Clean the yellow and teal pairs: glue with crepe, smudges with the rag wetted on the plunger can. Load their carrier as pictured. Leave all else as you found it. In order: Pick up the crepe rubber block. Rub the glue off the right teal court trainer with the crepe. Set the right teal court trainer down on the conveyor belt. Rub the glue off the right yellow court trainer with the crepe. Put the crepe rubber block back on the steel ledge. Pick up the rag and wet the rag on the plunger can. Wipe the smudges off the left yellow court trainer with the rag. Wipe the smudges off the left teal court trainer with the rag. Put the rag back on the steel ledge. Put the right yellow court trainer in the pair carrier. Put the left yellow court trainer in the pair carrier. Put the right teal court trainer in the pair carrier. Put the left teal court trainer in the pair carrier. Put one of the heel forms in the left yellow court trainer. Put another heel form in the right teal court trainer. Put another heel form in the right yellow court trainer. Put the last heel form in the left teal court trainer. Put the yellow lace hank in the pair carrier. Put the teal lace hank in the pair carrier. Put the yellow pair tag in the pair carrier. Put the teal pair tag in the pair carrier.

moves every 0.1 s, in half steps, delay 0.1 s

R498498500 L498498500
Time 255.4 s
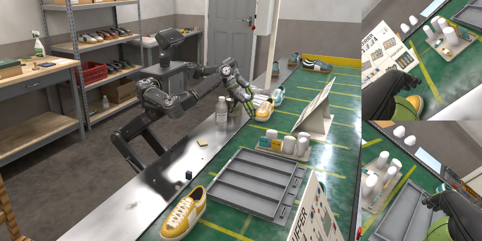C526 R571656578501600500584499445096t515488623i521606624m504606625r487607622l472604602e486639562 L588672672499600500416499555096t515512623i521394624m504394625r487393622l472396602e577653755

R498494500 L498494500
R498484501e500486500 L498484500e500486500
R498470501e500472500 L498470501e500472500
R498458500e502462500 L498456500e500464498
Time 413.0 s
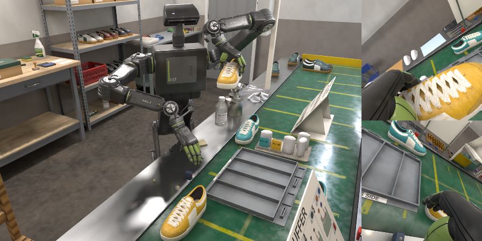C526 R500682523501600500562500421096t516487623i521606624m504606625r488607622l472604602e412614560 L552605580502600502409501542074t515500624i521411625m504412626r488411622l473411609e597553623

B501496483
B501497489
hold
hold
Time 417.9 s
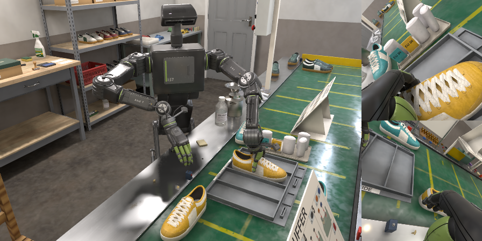C526 R494682522500600500559499419096t516487623i521606624m504606625r488607622l472604602e408614562 L584704537497600503447501415074t515500624i520411625m504412625r487411622l473412610e577618578

hold
hold
L500498502
L499496504
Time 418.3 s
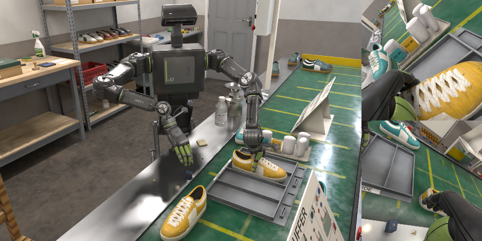C526 R494682522500600500559500419096t516487623i521606624m504606625r488607622l472604602e408614562 L584704536497600502447501415074t515500624i520411625m504412625r487411622l473412610e577617579

Lt499453492l500501500
L500496502
hold
hold
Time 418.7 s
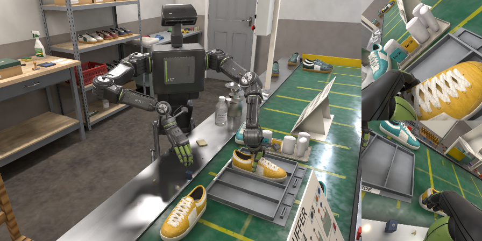C526 R494682522500600500559500419096t516487623i521606624m504606625r488607622l472604602e408614562 L584704536497600502447501415074t515500624i520411625m504412625r487411622l473412610e577617579

hold
R470498503500502500500 L500500502t499460496i500522499m501510499r500505500l500499500
R440498502500506500500 L500504502t499483500i500509500m500504499r500502500l500499500
R413498502500508500500 Lt500501500i500499500m500499500r500499500
R401498503500510500500 Lt500503500i500497500m500497500r500497500l500498499
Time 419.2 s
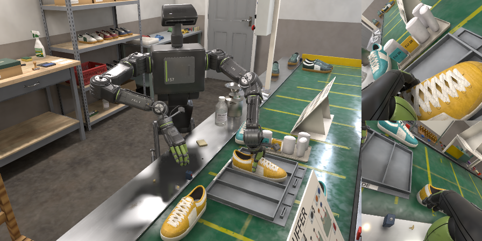C526 R486682522500600500556499417096t516487623i521606624m504606625r488607622l472604602e399613566 L584704536497600502447501415075t515501624i520410625m504411625r487411622l473411609e577618578

R392498503500512500500e424490550 Lt500504500i500496500m500496500r500495500l500496499
R392496503500512500500e428482552 Lt500507500i500490500m500487500r500489500l499489495
R392496503500510500500 L500498502500500500500i501492500m500490500l499488495
R390498504500510500500 L501492504t500502500i501495500l499489495
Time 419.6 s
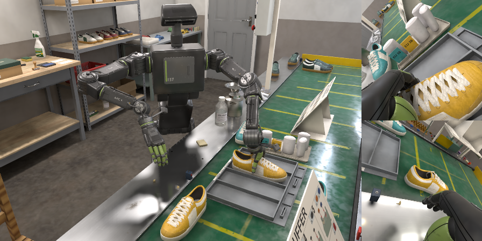C526 R463682522500600499549499413096t516487623i521606624m504606625r488607622l472604602e382611578 L584705536497600503447501415092t515508624i520401626m504401626r487402622l473406607e577619578

R390494502500510500500 L500468502r500498499l499495497
R390496502500512500500 L499446504t500498500l500499499
R392496503500512500500e456490561 L501422504
R392498503500510502500e464488557 L503410503l500502501
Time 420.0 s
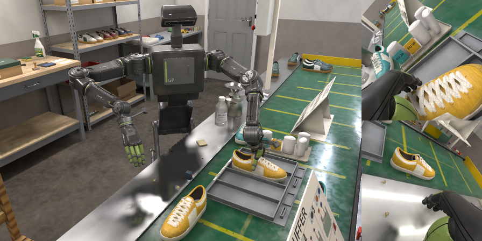C526 R439682522501600499542499409096t516487623i521606624m504606625r488607622l472604602e370610593 L583697536497600503447501415094t515508624i521399626m504399625r487399621l472399604e580611579

R393496501500510502500 L501418502
R392498503500512500500 L501440504
R390496502500512500500 L501466502
R390496502500510500500
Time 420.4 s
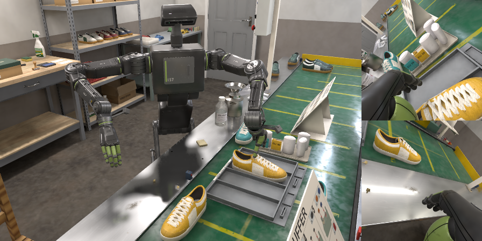C526 R415682523501600500535499406096t516487623i521606624m504606625r488607622l472604602e363609606 L584681536497600502447501415094t515507624i521399626m504399625r487398621l472401605e584603581

R391496500500510502500
R393496501500512502500
R392496503500512502500
R392496503500512500500
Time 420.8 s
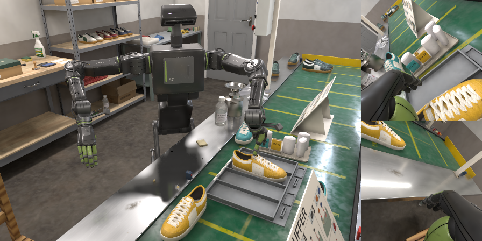C526 R392681522500600500527500404096t516487623i521606624m504606625r488607622l472604602e360608615 L583681536497600503447501415094t515507624i521399626m504399625r487398621l472401605e583603581

R392496503500512500500
R390496502500510502500
R390498504500510502500
R392496503500512502500
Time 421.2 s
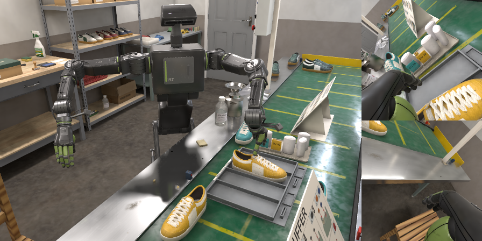C526 R368681523501600500520500402096t516487623i521606624m504606625r488607622l472604602e360608618 L583681536497600503447501415094t515507624i521399626m504399625r487398621l472401605e583603581

R394496503500512502500
R399496502500510502500
R417496503500508502500
R438496501500506502500
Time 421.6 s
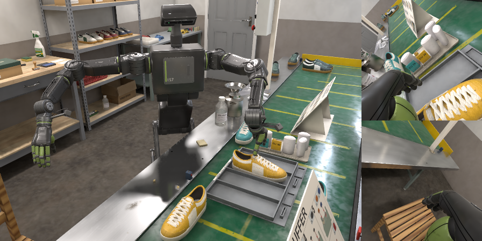C526 R345681523500600500512500401096t516487623i521606624m504606625r488607622l472604602e360609615 L583681536497600503447501415094t515507624i521399626m504399625r487398621l472401605e583603581

R468496503
hold
hold
hold
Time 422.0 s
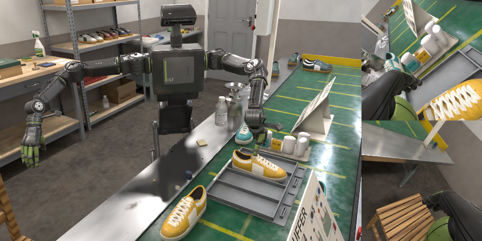C526 R339681523500600500510500400096t516487623i521606624m504606625r488607622l472604602e361609614 L584681536497600503447501415094t515507624i521399626m504399625r487398621l472401605e583603581

hold
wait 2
L504498501
R503496503
hold
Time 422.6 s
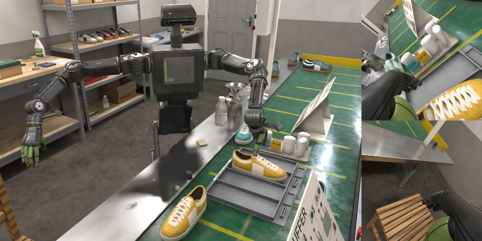C526 R339681523500600500510500400096t516487623i521606624m504606625r488607622l472604602e361609614 L584681536497600503447501415094t515507624i521399626m504399625r487398621l472401605e583603581

hold
hold
B500500502
B500500510
B499501520
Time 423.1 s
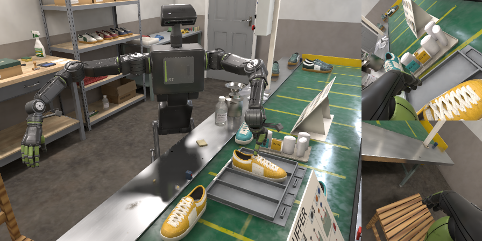C526 R340681522500600500510500401096t516487623i521606624m504606625r488607622l472604602e361609613 L584681537497600503447501415094t515507624i521399626m504399625r487398621l472401605e584603582

B499501531
L503500503500500500500 B499502541
B498502550
B498502558
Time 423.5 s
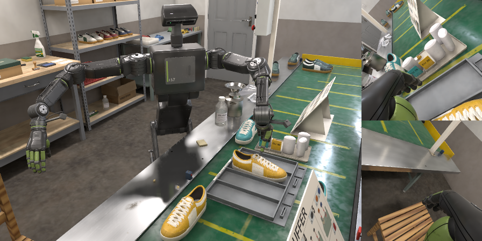C526 R355681508500600500520500402096t516487623i521606624m504606625r488607622l472604602e367609599 L596681547497600503456501410094t515507624i521399626m504399625r487398621l472401605e592603594

B498502565
B498503571
B497503575
B497503578
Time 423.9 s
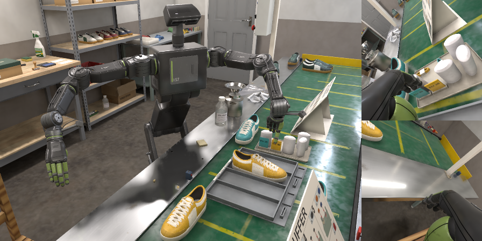C526 R387681485500600500539500408096t516487623i521606624m504606625r488607622l472604602e382609576 L616681572497600502475501403094t515507624i521399626m504399625r487398621l472401605e603603618

B497503580
B497503581
B497502579
B498502576
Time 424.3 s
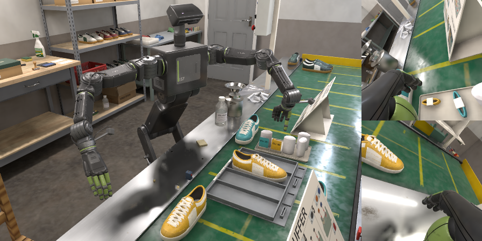C526 R431681467500600500560500420096t516487623i521606624m504606625r488607622l472604602e405609554 L633681606496600501499501400094t515507624i521399626m504399625r487398621l472401605e609603647

B498502572
B498503566
L499498504 B498503559
B498502551
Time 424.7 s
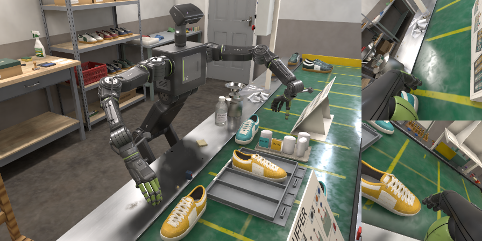C526 R472681460500600500576500434096t516487623i521606624m504606625r488607622l472604602e427609540 L640681637496600500520501402094t515507624i521399626m504399625r487398621l472401605e609603672

B498501542
B499501532
B500501522
B500500511
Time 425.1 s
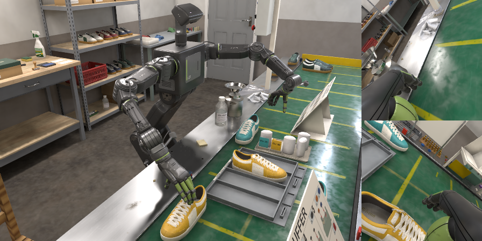C526 R495681460500600500583500444096t516487623i521606624m504606625r488607622l472604602e440609534 L641681656496600500531501405094t515507624i521399626m504399625r487398621l472401605e607603685

hold
hold
hold
hold
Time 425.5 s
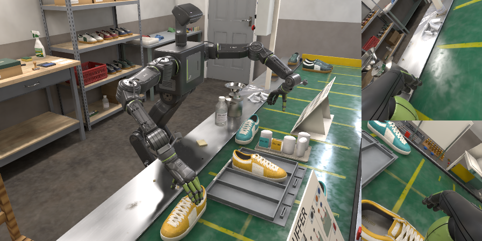C526 R497681460500600500583500445096t516487623i521606624m504606625r488607622l472604602e440609534 L641681657496600500532501405094t515507624i521399626m504399625r487398621l472401605e607603685

hold
R494516509500498500500
R490538516
R488554514500498500500
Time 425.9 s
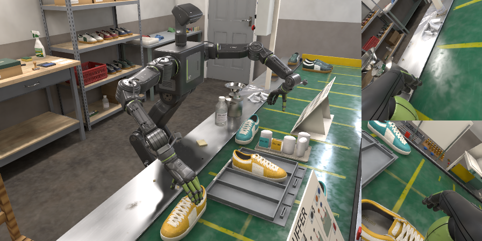C526 R496684461500600500584500445096t516487623i521606624m504606625r488607622l472604602e440610534 L642681658496600500532501405094t515507624i521399626m504399625r487398621l472401605e607603685

R492560508 L498498501
R497562505
R501562504
R501556502
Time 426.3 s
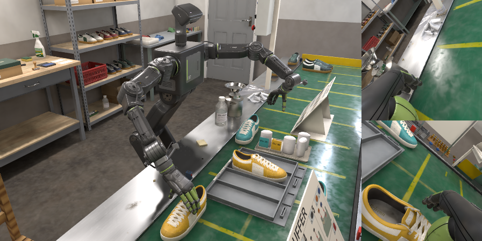C526 R495697462500600500584500446096t516487623i521606624m504606625r488607622l472604602e444614533 L641681657496600500532501405094t515507624i521399626m504399625r487398621l472401605e607603685

R500544502
R497522503
hold
hold
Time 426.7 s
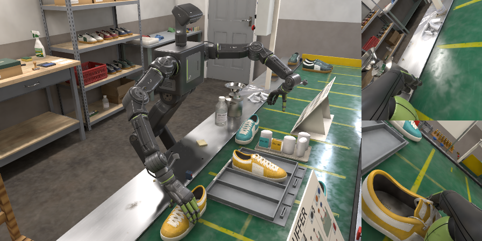C526 R495706462500600500584500446096t516487623i521606624m504606625r488607622l472604602e447618532 L642681657496600500532501405094t515507624i521399626m504399625r487398621l472401605e607603685

Ri500499500
hold
hold
Rt499505501i500490501m500495500r500495500l500497502
hold
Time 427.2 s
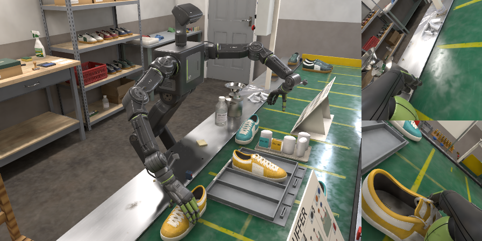C526 R495705462500600500584500446096t515489623i521603625m504605625r488605622l472604603e447618532 L641681657496600500532501405094t515507624i521399626m504399625r487398621l472401605e607603685

Rt500509501i500492501m500495500l500497502
Rt500507501i500500501m500495500r500496500l500496502
Rt500506500m500495500
Rt500505500m500495500r500496500l501497501
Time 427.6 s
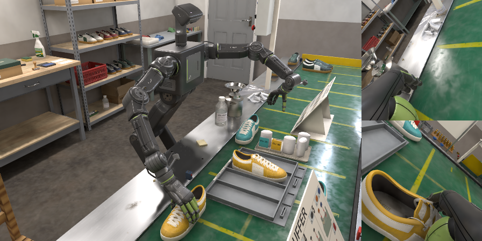C526 R495705462500600500584500446086t515498625i521600625m504599625r488599622l472599605e447618532 L641681657496600500532501405094t515507624i521399626m504399625r487398621l472401605e607603685

Rt500504500m500499500r500496500
Rt500505500r500496500
Rt500505500r500501500l500491504
Rt500505500l500485504
Rt500501500l500491502
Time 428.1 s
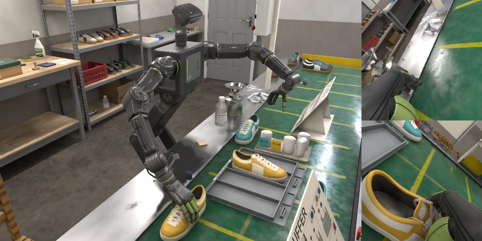C526 R495705462500600500584500446080t515504624i521599626m504599625r488598622l472590609e447618532 L642681657496600500532501405094t515507624i521399626m504399625r487398621l472401605e607603685

Rt501517500i500491502m500494501r500499500l500505498
Rt501534496i499482502m500490500r500496500
Rt503546490i499476501m500487499r500494501
Ri499476501m500486499r500494501l500501500
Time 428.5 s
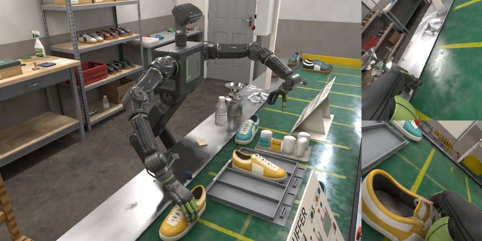C526 R495705463500600500584500446075t516507625i521597626m504597625r488597622l472595607e447618532 L641681657496600500532501405094t515507624i521399626m504399625r487398621l472401605e607603685

Rt503545489i500475500m500485499l500499501
Rr500495500
R501498502t502545489
R501498502498500500500
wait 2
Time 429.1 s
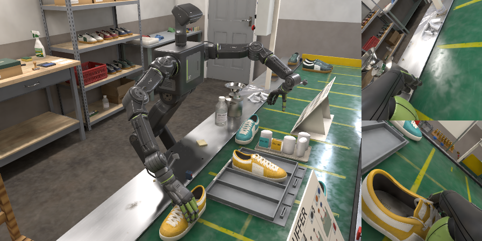C526 R495705462499600500584500446075t516507625i521597626m504597625r487596622l472594607e447618532 L641681657496600500532501405094t515507624i521399626m504399625r487398621l472401605e607603685

R506472508500498498500r500494500l500499500
R517448516500492498500
R538440538498482500500
R561446562498472500500
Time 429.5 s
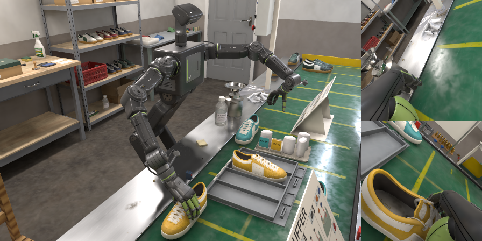C526 R498699464500600500587501450075t516507625i521597625m504597625r487596621l472593608e443613533 L641681657496600500532501405094t515507624i521399626m504399625r487398621l472401605e607603685

R575452572499466498500
R577456572500466498500
R575458572500466500500
R577456572500466500500
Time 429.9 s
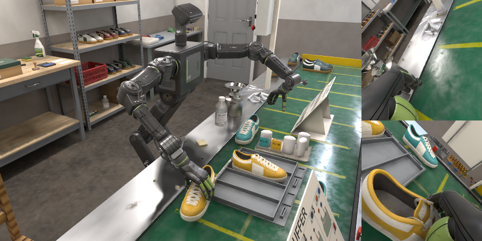C526 R513690479500600500596500472075t516507625i521597625m504597625r487596621l472593607e442611533 L642681657496600500532501405094t515507624i521399626m504399625r487398621l472401605e607603685

R577458574500464500500t501545489r501493501
R576460576500464500500
R577464574500466498500
R577466574500466498500
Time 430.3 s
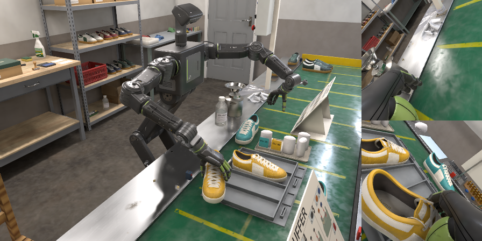C526 R530683494500600499600500498075t516507625i521597625m504597625r488596622l472593607e446611532 L641681657496600500532501405094t515507624i521399626m504399625r487398621l472401605e607603685

R579468575500464500500e551496484
R578470577500464500500
R579474575500464500500
R578478577500464500500
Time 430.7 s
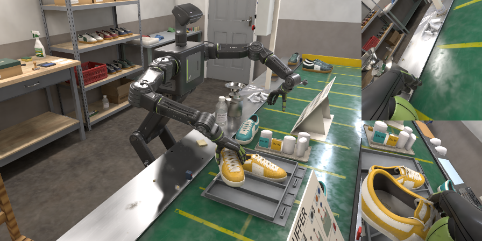C526 R547677510500600500597500524075t516507625i521597625m504597625r488596622l472593607e458611529 L642681657496600500532501405094t515507624i521399626m504399625r487398621l472401605e607603685

R580480577500464498500
R578484577500464498500e580502495
R578488577500464500500e589504499
R581490575500464500500e596504505
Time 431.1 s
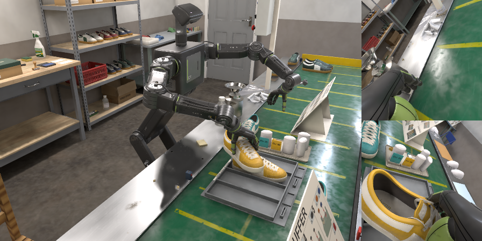C526 R564674526500600500587500550075t516507625i521597625m504597625r488596622l472593607e474612528 L642681657496600500532501405094t515507624i521399626m504399625r487398621l472401605e607603685

R580494577500464500500e598510511
R578492577499464498500e603508517
R578494577499464498500e605510525
R579496575498464500500e608510536
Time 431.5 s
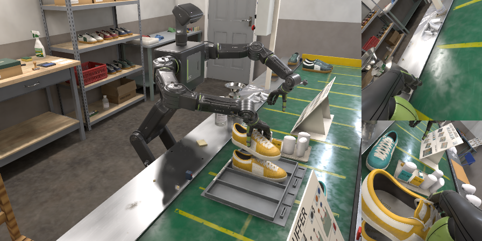C526 R581674542500600500570500572075t516507625i521597625m504597625r488596622l472593607e495614531 L642681657496600500532501405094t515507624i521399626m504399625r487398621l472401605e607603686

R579498575500466500500e608508547
R571504571500468498500
R546520546499478498500
R520534521498490500500
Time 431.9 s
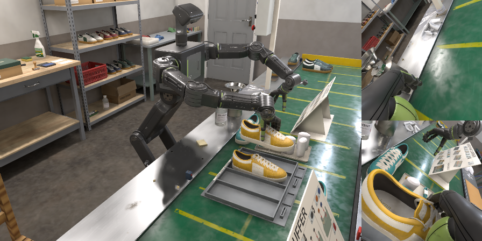C526 R598675557501600500550500587075t516507625i521597625m504597625r488596622l472593607e515616541 L642681657496600500532501405094t515507624i521399626m504399625r487398621l472401605e607603686

R501526504
R498506501500500498500
hold
hold
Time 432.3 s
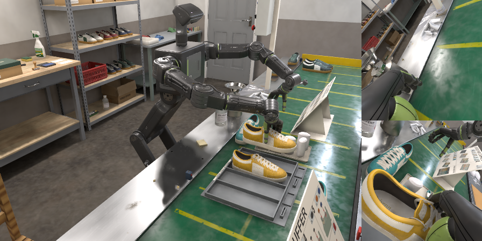C526 R599680558501600500548500588075t516507625i521597625m504597625r488596622l472593607e516619542 L642681657496600500532501405094t515507624i521399626m504399625r487398621l472401605e607603686

R486514482506500501500
R475536467511498505500t500545489m501485500r500494501
R478568472509498504500
R490586489
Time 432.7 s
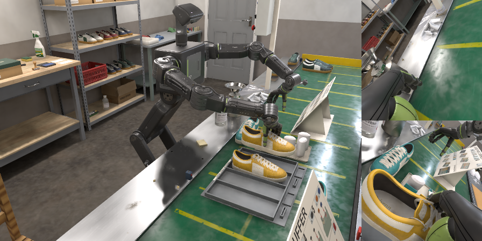C526 R596685554498600505547496588075t515507625i521597625m504597625r488597622l472593607e517624544 L642681658496600500532501405094t515507624i521399626m504399625r487398621l472401605e607603686

R496582499
R498562501
R498542501
R494536499
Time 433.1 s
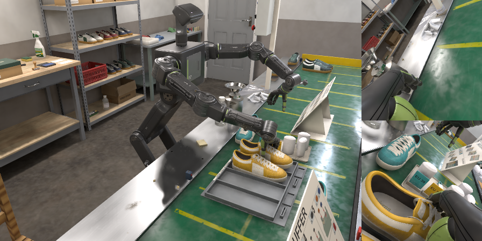C526 R596700553498600506547495588075t515507624i521597625m505597625r488597622l472593607e521631550 L641681658496600500532501405094t515507624i521399626m504399625r487398621l472401605e607603686

R493532496t504546489i499475501m500485499r500494500
hold
R489524493
hold
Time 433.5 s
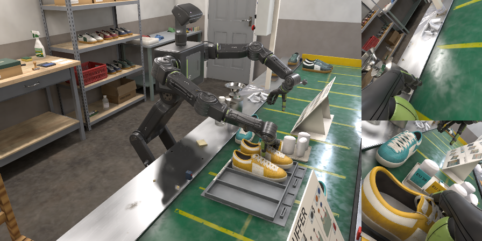C526 R596702554498600505547496588076t516506624i521597625m505597625r488597621l472594607e522632551 L642681658496600500532501405094t515507624i521399626m504399625r487398621l472401605e607603685

R487520495
R488512497e499500498
R491502502
R494500509r500493501
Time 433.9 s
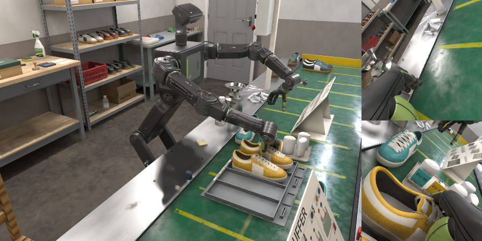C526 R596702554498600504547497588076t516506624i521597625m504597625r488597621l472594607e522631550 L642681658496600500532501405094t515507624i521399626m504399625r487398621l472401605e607603685

R496498516
R498498516
hold
hold
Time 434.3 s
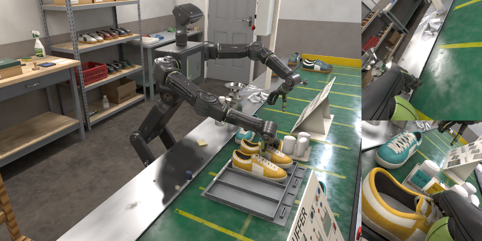C526 R597702556498600505547497588076t516505624i521597625m504597625r487597621l472593607e521631549 L642681657496600500532501405094t515507624i521399626m504399625r487398621l472401605e607603685

hold
hold
hold
Re502514509
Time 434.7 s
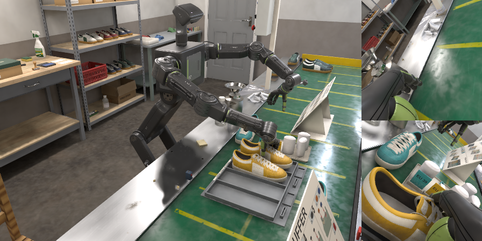C526 R597702556498600506547496588076t516505625i521597625m504597625r487597621l472593607e521631549 L642681657496600500532501405094t515507624i521399626m504399625r487398621l472401605e607603686

hold
Re503520511
R498496501502500500500
R500498502506502499500
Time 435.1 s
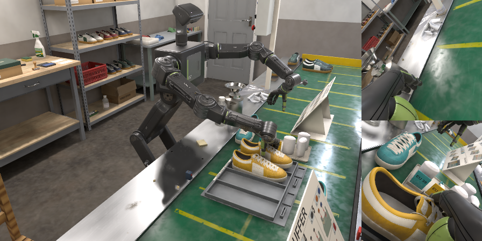C526 R596702556498600506547495588076t516505625i521597625m504597625r487597621l472593607e520635551 L642681658496600500532501405094t515507624i521399626m504399625r487398621l472401605e607603686

R503496505511502498500
R502498507515500497500
R502502507513500497500
R501506504509500498500
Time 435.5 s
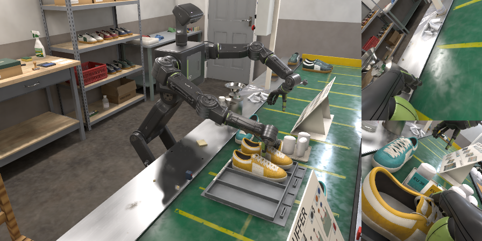C526 R598703557499599516548486587076t516505625i521597625m504597625r487597621l472593607e525636556 L642681657496600500532501405094t515507624i521399626m504399625r487398621l472401605e607603686

R497510503
R495510505
R492510506
hold
